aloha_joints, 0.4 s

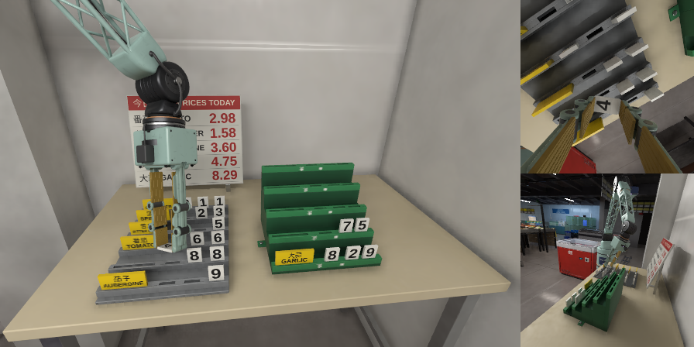R joints -33 35 108 -24 52 -1, 640 267 83, 0 -38 -93, 78 -58 24, 50. Torso joints 24. Base. Camera 783 -219 456, 11 90 -41, 99 -12 1
[-0.574, 0.617, 1.889, -0.414, 0.902, -0.013, 0.29, 0.024, 0.000, 0.000, 0.000]

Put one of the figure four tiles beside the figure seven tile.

[-0.622, 0.660, 1.838, -0.483, 1.022, -0.191, 0.22, 0.024, 0.000, 0.000, 0.000]
